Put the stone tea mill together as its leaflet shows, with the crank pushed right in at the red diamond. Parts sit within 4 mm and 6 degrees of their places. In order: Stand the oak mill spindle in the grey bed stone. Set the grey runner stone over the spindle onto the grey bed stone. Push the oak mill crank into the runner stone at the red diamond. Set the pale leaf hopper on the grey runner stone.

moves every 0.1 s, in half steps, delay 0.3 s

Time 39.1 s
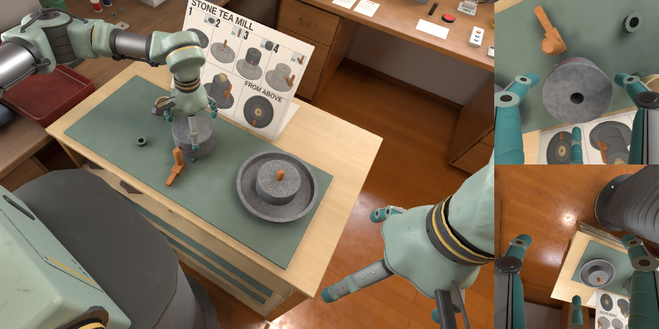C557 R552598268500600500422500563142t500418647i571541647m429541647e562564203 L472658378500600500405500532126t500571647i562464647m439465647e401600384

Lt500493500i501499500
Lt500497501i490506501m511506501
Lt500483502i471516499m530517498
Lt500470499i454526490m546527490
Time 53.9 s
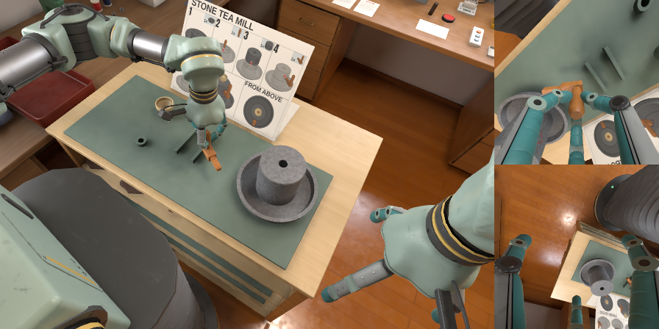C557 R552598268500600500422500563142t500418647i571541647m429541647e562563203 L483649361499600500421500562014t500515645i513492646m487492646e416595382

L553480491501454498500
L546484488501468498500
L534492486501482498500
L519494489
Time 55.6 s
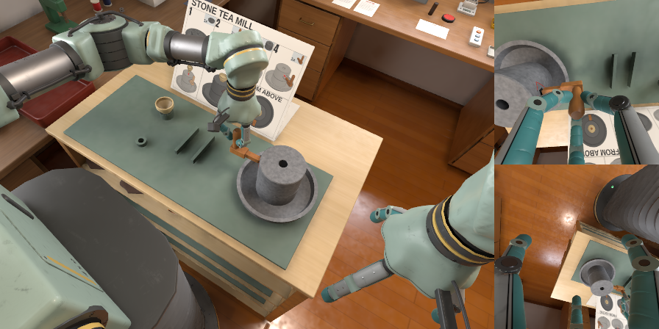C557 R552598268500600500422500563142t500418647i571541647m429541647e562563203 L503644358499600499401499510014t500515645i513492646m487492646e435594374

L509498492
L508498493
L508498493
L505498494
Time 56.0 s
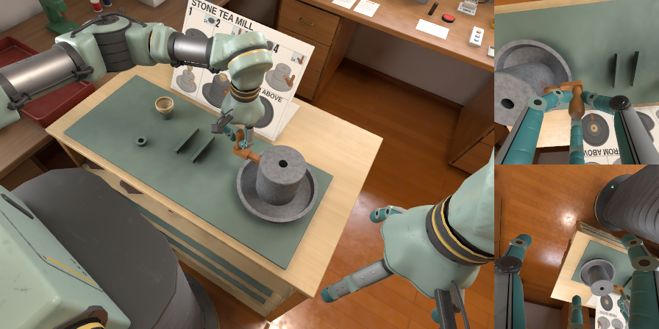C557 R552598268500600500422500563142t500418647i571541647m429541647e562563203 L505643357499600499401499510014t500515645i513493646m487492646e437593373

L506498492
L508498493
L509498492
L508496493
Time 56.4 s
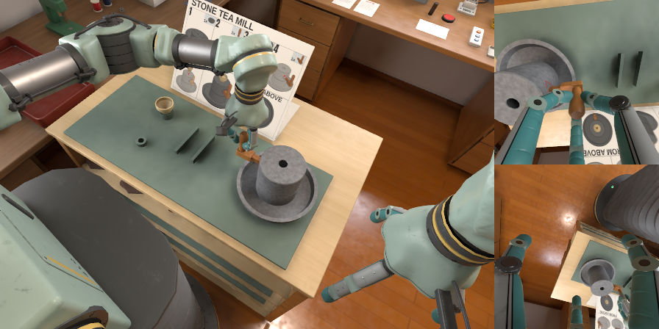C557 R552598268500600500422500563142t500418647i571541647m429541647e562563203 L507644356499600499401499510014t500515645i513493646m487492646e439593372

L508498493
L508498493
L508498493
L508496493
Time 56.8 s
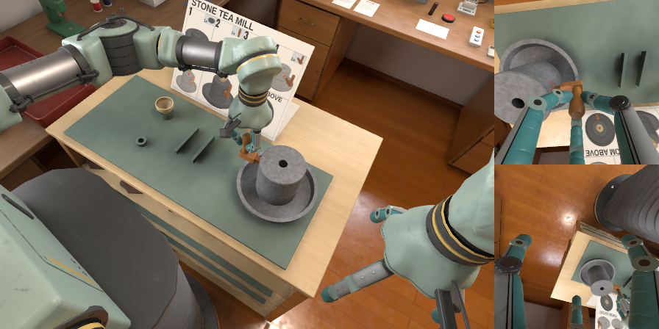C557 R552598268500600500422500563142t500418647i571541647m429541647e562563203 L509644355499600499401499510014t500515645i513493646m487493646e441593371

L508498493
L508498493
hold
hold
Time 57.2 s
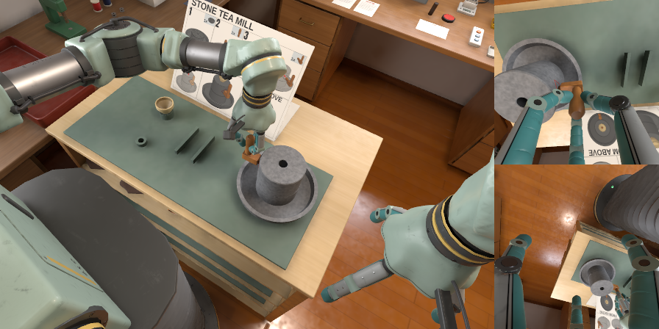C557 R552598268500600500422500563142t500418647i571541647m429541647e562563203 L511644354499600499401499510014t500515645i513493646m487493646e443593369

hold
hold
L500498497t500484492i481512488m519512488
L496498499t500499500i499500500m501500500
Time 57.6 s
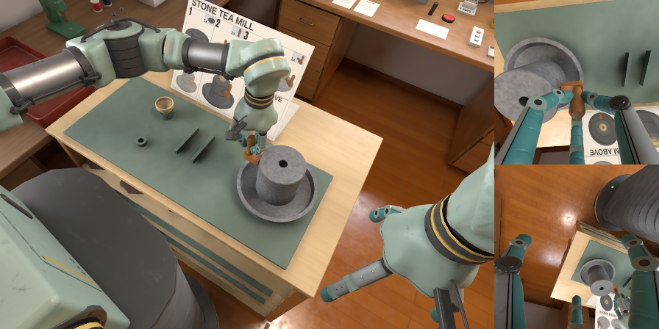C557 R552598268500600500422500563142t500418647i571541647m429541647e562563203 L511643353499600499401499510014t500516645i513493645m487493646e444593369

Lt500501500i501499500m499499500
Lt500502500i502498500m498498500
Lt500503499i503498499m498498499
Lt500507500i508495500m493495500
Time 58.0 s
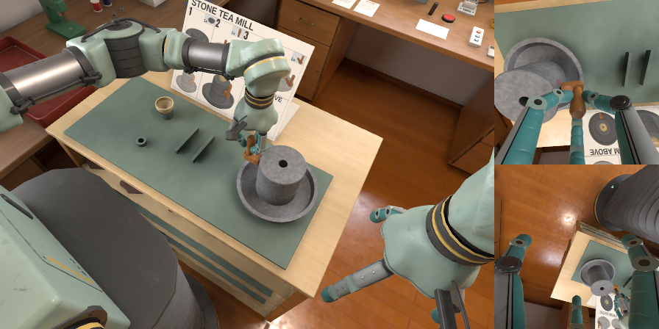C557 R552598268500600500422500563142t500418647i571541647m429541647e562563203 L511643353499600499401499510017t500518646i514493646m486493646e444593369

Lt500509500m492495501
Lt500506501i506496501m494496501
Lt500502500
Lm499499500
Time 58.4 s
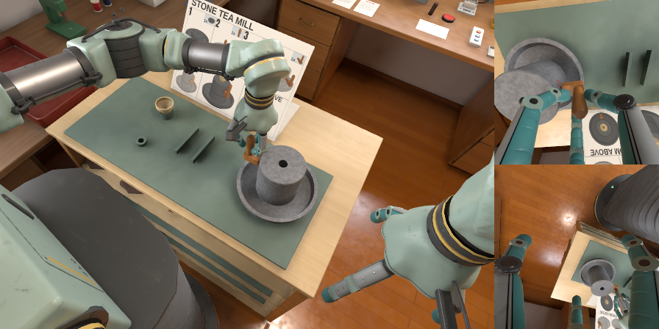C557 R552598268500600500422500563142t500418647i571541647m429541647e562563203 L512644353499600499401499511028t500523646i519490646m482489646e444593369

hold
hold
L494498501
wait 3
L498476499t500504500i505497500m496498500
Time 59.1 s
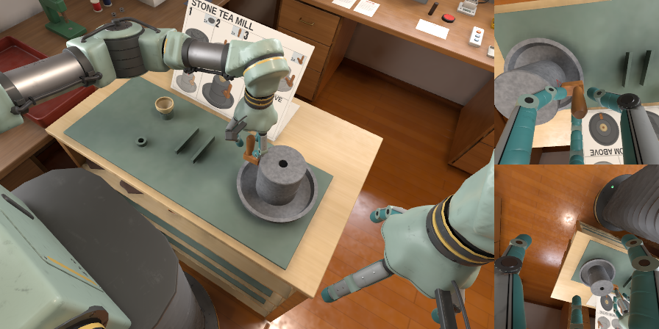C557 R552598268500600500422500563142t500418647i571541647m429541647e562563203 L511644353499600499401499510037t500527646i523487646m477487647e443593369

L494456501t500513500i512493500m489494500
L480436515t500521500i518489500m482490500
L458438533500498500500t500525500i522487500m478487500
L431462557500496500500
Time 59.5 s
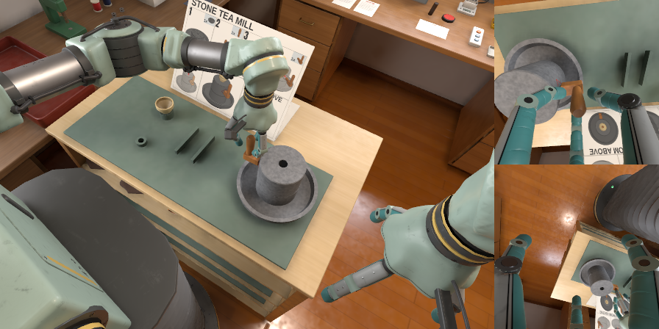C557 R552598268500600500422500563142t500418647i571541647m429541647e562563203 L511642353499600499401499510041t500529646i525486646m475486647e443592369

L410494571500496500500
L397520584500494500500
L394532587500494500500
L394538587500494500500
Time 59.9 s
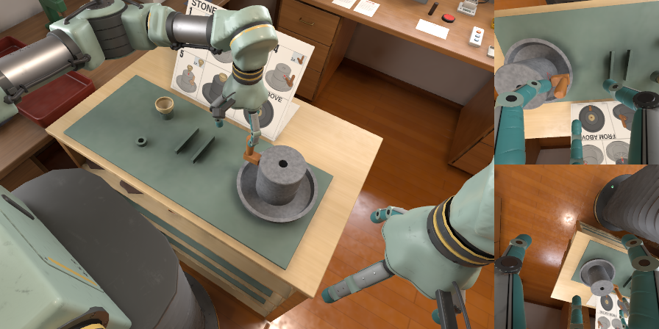C557 R552598268500600500422500563142t500418647i571541647m429541647e562563203 L503633360499600500400499509091t500555646i546473647m454473647e437586374

L395540585500494500500e395532528
L395538585500494500500
L394540587500494500500
L394538587
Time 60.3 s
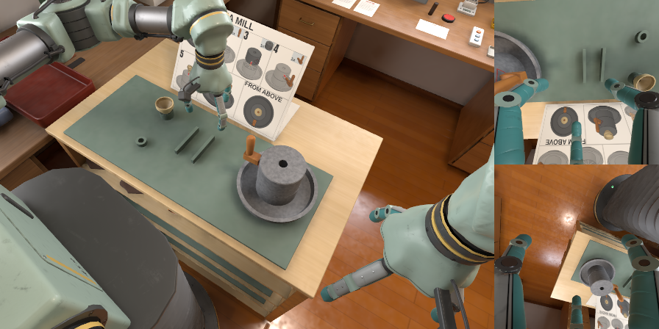C557 R552598268500600500422500563142t500418647i571541647m429541647e562563203 L483639376500600500400500505095t500556646i548472647m452472647e417589383

L395540585500494500500
L402542580
L411544572503494500500
L429546556
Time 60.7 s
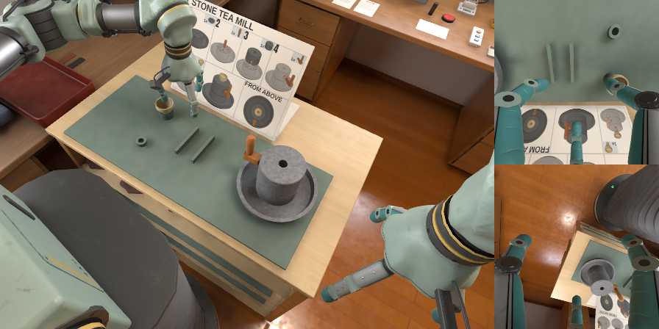C557 R552598268500600500422500563142t500418647i571541647m429541647e562564203 L464647392500600499400500502096t500556646i548472647m452472647e396594386

L448546543
L469540526500498500500
L483534512
L493520502
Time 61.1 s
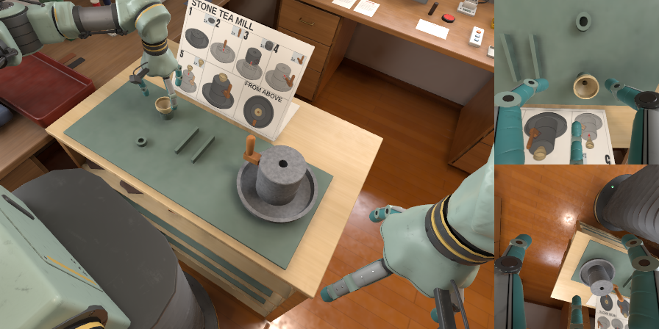C557 R552598268500600500422500563142t500418647i571541647m429541647e562564203 L450655404500600500400500499096t500556646i548472647m452472647e382597385

hold
hold
hold
hold
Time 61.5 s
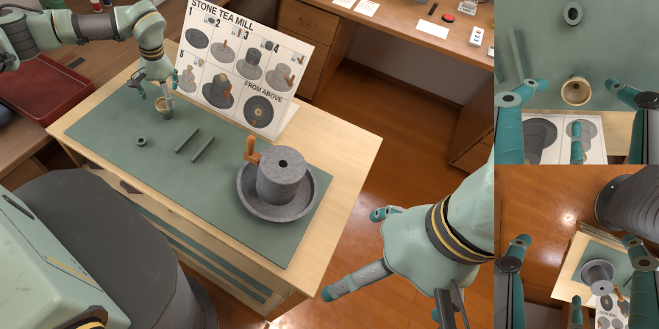C557 R552598268500600500422500563142t500418647i571541647m429541647e562564203 L445662408500600500400500498096t500556646i548472647m452472647e379600384

hold
L500496497
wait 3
L498514499t500495500i496502500m503502500
L498530499t500487500i490506500m510506500
L498538499i490506500m510506500
L498532499t500488500i490506500m510506500
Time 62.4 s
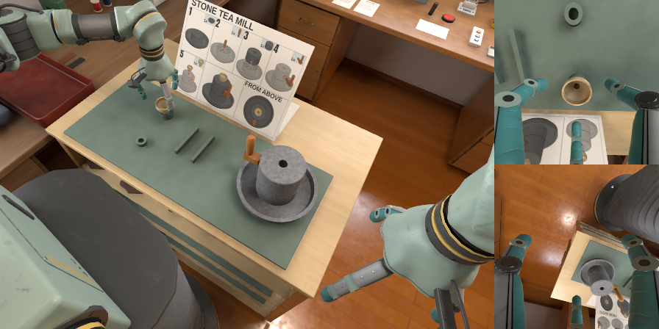C557 R552598268500600500422500563142t500418647i571541647m429541647e562564203 L446662408500600500400500498096t500556646i548472647m452472647e379601384

L498518499t500489500i490506500m510506500
Lt500489500i490506500m510506500
Lt500489500i490506500m511506500
Lt500498499i497502499m504502499
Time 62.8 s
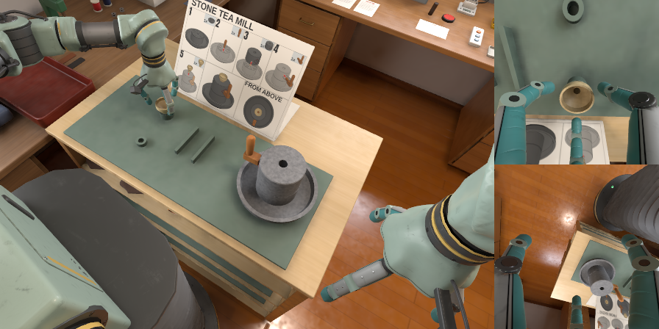C557 R552598268500600500422500563142t500418647i571541647m429541647e562564203 L446667408500600500400500498075t500544646i540477647m460477647e379604383

L498498499t500493498i491505497m509505497
Lt500488496i484509494m516509494
Lt500484495i481511493m519511493
Lm518511493
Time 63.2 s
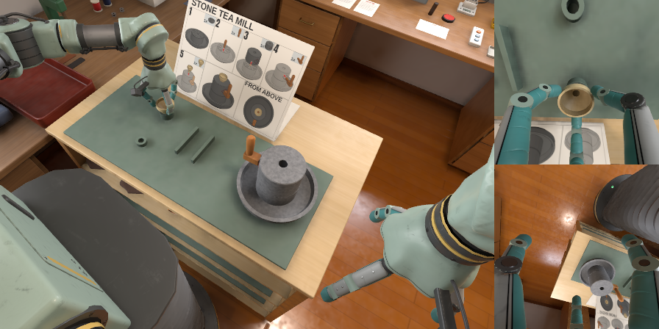C557 R552598268500600500422500563142t500418647i571541647m429541647e562564203 L446669408500600500400500498053t500533647i530483647m470482647e380604383

Lt500486495
L498494499
L498474499
L498448499
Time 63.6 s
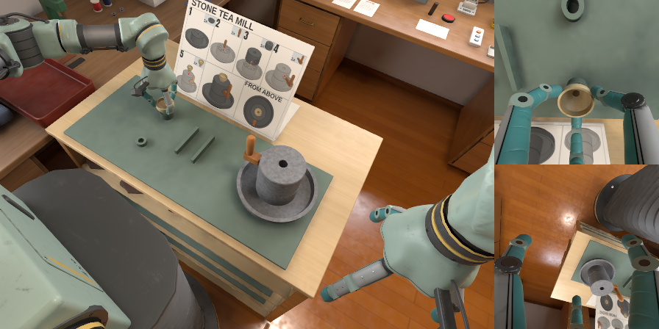C557 R552598268500600500422500563142t500418647i571541647m429541647e562564203 L446669408500600500400500498050t500532646i529484646m471483646e380604383

L498420499
L501404496
L510396488
L523398478
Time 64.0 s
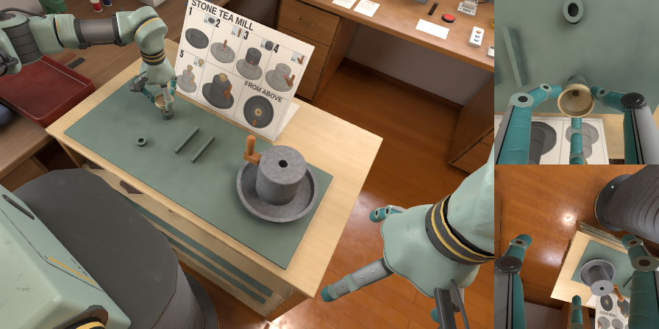C557 R552598268500600500422500563142t500418647i571541647m429541647e562564203 L446663408500600500400500498050t500532646i529484646m471483646e379602384

L546410462
L565424447
L581440434
L589450428
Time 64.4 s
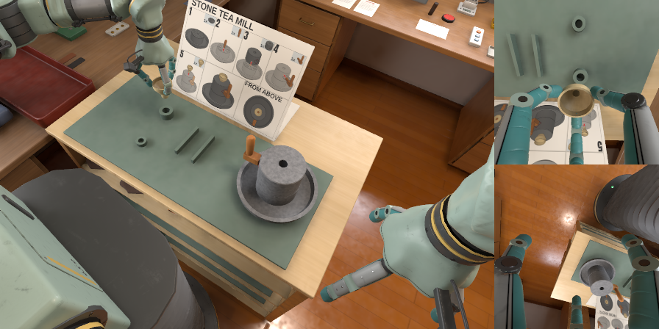C557 R552598268500600500422500563142t500418647i571541647m429541647e562564203 L448647406500600500400500498050t500532646i529484646m471483646e380593386

L593456423
L595460420
L595464420i481509493m517512493
L597464421
